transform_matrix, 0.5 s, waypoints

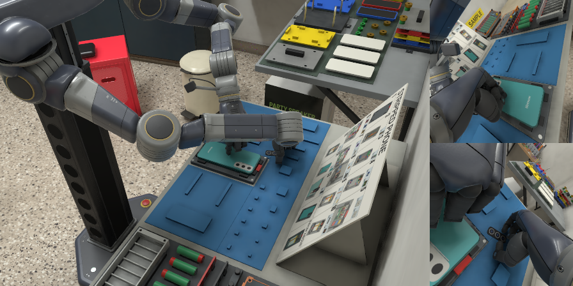R 536 123 -4, -1 3 -100, -32 95 3, 11, tips 17 29 106, 18 66 108, 7 43 74, -10 40 66, -21 39 60. L 417 44 35, -1 -12 -99, -71 70 -8, 0, tips 21 -44 80, 17 -48 124, 6 -44 74, -10 -40 66, -22 -39 60. Base. Camera 798 -706 834, -36 64 -67, 89 46 -5
right matrix: -0.948 -0.317 -0.007 0.536 -0.317 0.948 0.027 0.123 -0.002 0.028 -1.000 -0.004; gripper: 0.011; thumb: 0.017 0.029 0.106; index: 0.018 0.066 0.108; middle: 0.007 0.043 0.074; ring: -0.010 0.040 0.066; little: -0.021 0.039 0.060
left matrix: -0.708 -0.706 -0.010 0.417 -0.700 0.704 -0.120 0.044 0.092 -0.078 -0.993 0.035; gripper: 0.000; thumb: 0.021 -0.044 0.080; index: 0.017 -0.048 0.124; middle: 0.006 -0.044 0.074; ring: -0.010 -0.040 0.066; little: -0.022 -0.039 0.060
base: 0.000 0.000 0.000

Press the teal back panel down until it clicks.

right matrix: -0.948 -0.317 -0.008 0.538 -0.317 0.948 0.028 0.123 -0.001 0.029 -1.000 -0.006; gripper: 0.012; thumb: 0.017 0.029 0.107; middle: 0.007 0.043 0.075; ring: -0.010 0.041 0.066
left matrix: -0.707 -0.707 -0.023 0.423 -0.702 0.705 -0.097 0.043 0.085 -0.052 -0.995 0.047; thumb: 0.021 -0.044 0.081; index: 0.017 -0.050 0.125; middle: 0.006 -0.043 0.075; ring: -0.010 -0.041 0.066; little: -0.022 -0.038 0.060
